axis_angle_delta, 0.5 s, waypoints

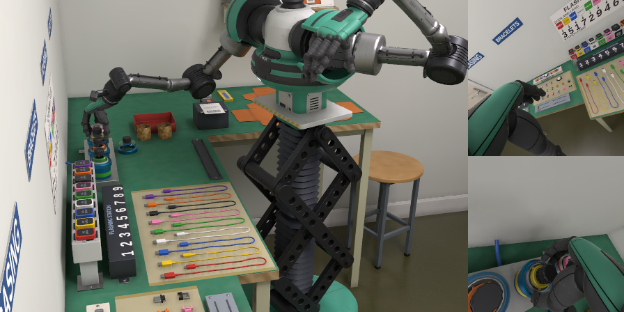R 525 -351 901, -1 -1 -100, 50 -87 0, 53, tips 15 12 125, 24 81 125, 6 80 126, -10 40 66, -21 39 59. L 236 476 1279, 0 0 -100, -100 0 0, 96, tips 15 12 123, 21 -106 124, 4 -106 125, -13 -107 122, -28 -104 102. Base. Camera 1032 1516 1634, -44 -81 -39, -88 48 0

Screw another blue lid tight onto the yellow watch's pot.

right position: 0.0 0.0 0.1; rotation: 0.01 -0.01 -1.00 21.3; gripper: 3.4; thumb: 0.4 3.5 -0.9; index: -0.1 -2.0 -0.3; middle: -0.1 -1.9 -0.5; ring: 0.0 0.0 -0.6; little: 0.0 0.0 -0.5
left position: 0.0 0.0 0.0
base: 0.0 0.0 0.0
